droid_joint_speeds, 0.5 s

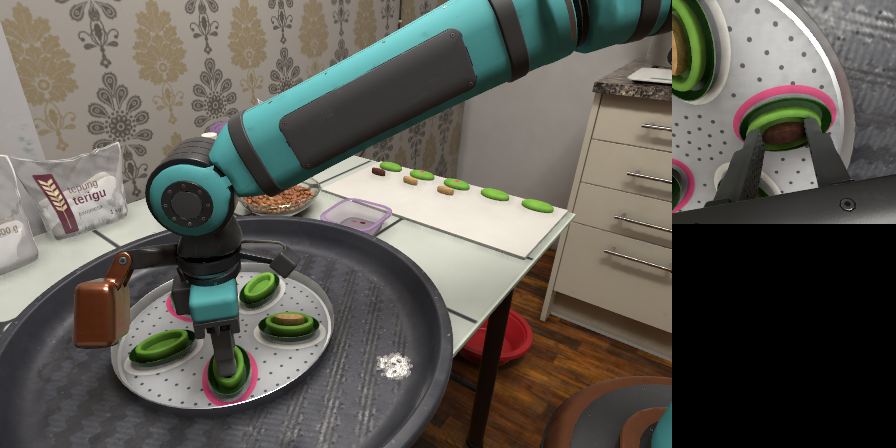R joints -31 16 100 0 64 -11, 679 378 46, 0 0 -100, -68 73 0, 37. Camera 343 678 449, 45 -76 -46, -87 -50 -2

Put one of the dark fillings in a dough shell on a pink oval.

[0.00, 0.00, 0.00, -0.02, -0.01, 0.03, 0.51]
